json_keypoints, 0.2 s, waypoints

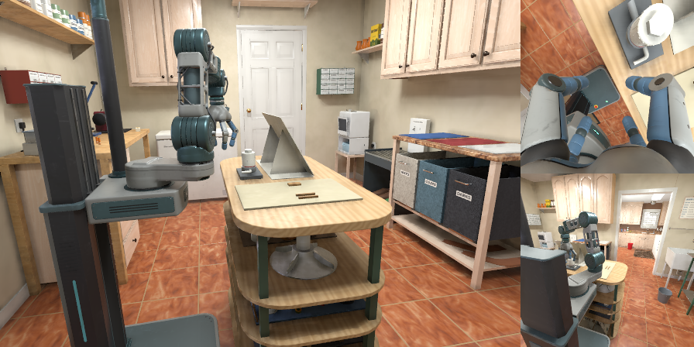R 313 252 162, 0 -1 -100, 28 -96 1, 90, tips 0 -54 157, 54 0 157, 0 54 157, -55 0 157. Base. Camera 216 -1033 356, 20 95 -25, 98 -21 -2
{"arm": {"points": [312.6, 253.0, 282.3, 297.5, 305.0, 162.0, 327.6, 199.7, 162.6], "thumb": [0.0, -54.2, 157.2], "index": [54.1, 0.0, 157.0], "middle": [0.0, 54.3, 157.2], "ring": [-54.8, 0.0, 157.4]}, "base": [0.0, 0.0, 0.000]}

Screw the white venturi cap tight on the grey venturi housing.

{"done": true}
